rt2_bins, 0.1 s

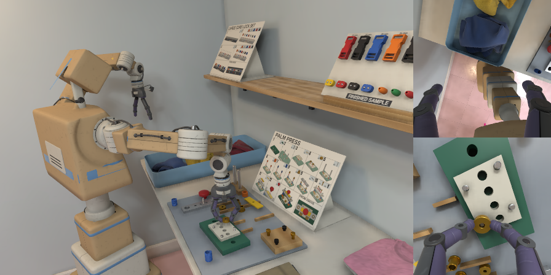R 297 -485 820, 0 0 -100, -72 69 0, 22, tips 0 -20 145, 0 19 147. L 377 160 1132, 0 0 -100, 0 -100 0, 126, tips 0 75 146, 0 -74 147. Base. Camera -433 -1287 1497, 61 73 -30, 74 -67 -10

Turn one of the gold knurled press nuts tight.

0 128 128 128 128 128 85 240 128 128 128 128 128 128 128 128 128 128 128 128 0 128 128 128 128 128 128 128 128 128
